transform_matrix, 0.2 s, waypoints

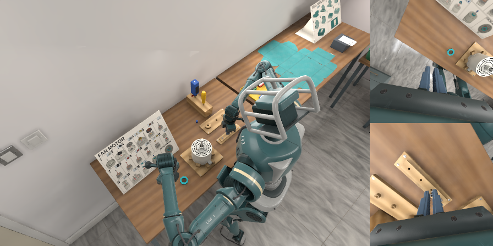R 289 -197 834, 0 0 -100, -70 71 0, 8. L 321 331 1079, 0 0 -100, 10 -99 0, 9. Base. Camera -11 625 2147, 35 -46 -82, -83 -56 -4
right matrix: -0.710 -0.704 0.005 0.289 -0.704 0.710 0.005 -0.197 -0.007 0.000 -1.000 0.834; gripper: 0.008
left matrix: 0.995 0.102 -0.001 0.321 0.102 -0.995 -0.003 0.331 -0.002 0.003 -1.000 1.079; gripper: 0.009
base: 0.000 0.000 0.000

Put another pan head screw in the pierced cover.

right matrix: -0.721 -0.693 0.001 0.292 -0.693 0.721 0.007 -0.184 -0.006 0.005 -1.000 0.874; gripper: 0.000
left matrix: 0.995 0.102 -0.001 0.321 0.102 -0.995 -0.003 0.332 -0.002 0.003 -1.000 1.079
